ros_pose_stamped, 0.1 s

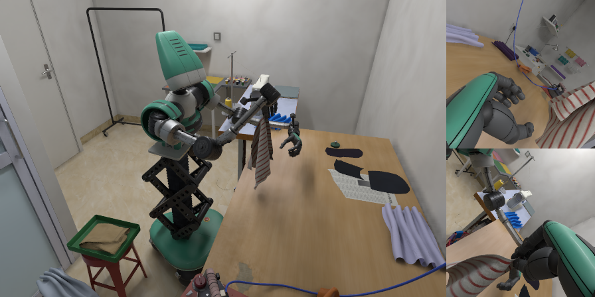R 496 -64 1230, 9 32 -94, -38 89 27, 0, tips 14 41 124, 21 48 125, 4 45 125, -13 47 121, -28 49 110. L 589 79 994, -51 -83 -22, -85 53 -5, 41, tips 15 -19 124, 21 -75 125, 4 -75 125, -12 -76 122, -27 -78 110. Base. Camera 703 -1200 1731, -30 81 -51, 94 34 -1
right_pose: {position: {x: 0.4963, y: -0.0639, z: 1.2299}, orientation: {x: -0.182, y: 0.968, z: 0.153, w: 0.074}}
right_gripper: {position: 0.0000}
right_thumb: {thumb_x: 0.0140, thumb_y: 0.0412, thumb_z: 0.1237}
right_index: {index_x: 0.0213, index_y: 0.0479, index_z: 0.1249}
right_middle: {middle_x: 0.0044, middle_y: 0.0453, middle_z: 0.1246}
right_ring: {ring_x: -0.0125, ring_y: 0.0467, ring_z: 0.1214}
right_little: {little_x: -0.0276, little_y: 0.0493, little_z: 0.1097}
left_pose: {position: {x: 0.5889, y: 0.0795, z: 0.9938}, orientation: {x: 0.366, y: -0.691, z: 0.319, w: 0.536}}
left_gripper: {position: 0.0415}
left_thumb: {thumb_x: 0.0146, thumb_y: -0.0187, thumb_z: 0.1244}
left_index: {index_x: 0.0209, index_y: -0.0750, index_z: 0.1252}
left_middle: {middle_x: 0.0042, middle_y: -0.0754, middle_z: 0.1251}
left_ring: {ring_x: -0.0124, ring_y: -0.0758, ring_z: 0.1219}
left_little: {little_x: -0.0274, little_y: -0.0775, little_z: 0.1097}
base: {forward: 0.0000, left: 0.0000, turn_left: 0.000}

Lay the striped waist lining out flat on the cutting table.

right_pose: {position: {x: 0.4792, y: -0.0583, z: 1.2293}, orientation: {x: -0.220, y: 0.959, z: 0.161, w: 0.074}}
right_thumb: {thumb_x: 0.0191, thumb_y: 0.0701, thumb_z: 0.1090}
right_index: {index_x: 0.0188, index_y: 0.0305, index_z: 0.1161}
right_middle: {middle_x: 0.0049, middle_y: 0.0377, middle_z: 0.1206}
right_ring: {ring_x: -0.0125, ring_y: 0.0474, ring_z: 0.1212}
right_little: {little_x: -0.0280, little_y: 0.0501, little_z: 0.1096}
left_pose: {position: {x: 0.5758, y: 0.0761, z: 0.9929}, orientation: {x: 0.338, y: -0.694, z: 0.296, w: 0.563}}
left_gripper: {position: 0.0418}
left_thumb: {thumb_x: 0.0147, thumb_y: -0.0184, thumb_z: 0.1245}
left_index: {index_x: 0.0209, index_y: -0.0749, index_z: 0.1250}
left_middle: {middle_x: 0.0041, middle_y: -0.0749, middle_z: 0.1250}
left_ring: {ring_x: -0.0125, ring_y: -0.0759, ring_z: 0.1218}
left_little: {little_x: -0.0273, little_y: -0.0774, little_z: 0.1097}
base: {forward: -0.0001, left: 0.0000, turn_left: 0.000}
